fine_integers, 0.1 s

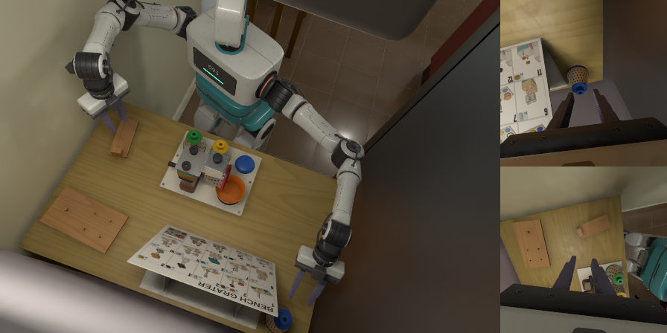R 519 -60 269, 0 0 -100, -100 -2 0, 38. L 520 704 158, 56 22 -80, -31 95 5, 48. Base. Camera 730 506 1171, -39 -17 -91, -64 76 13
51887,-6014,26856,-22461,21956,57,3755,52032,70442,15790,-3673,24818,1958,4789,0,0,0

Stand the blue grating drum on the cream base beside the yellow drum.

51898,-6031,26840,-22466,21960,62,3755,54247,71410,13778,-4457,24488,1709,4789,3,2,0
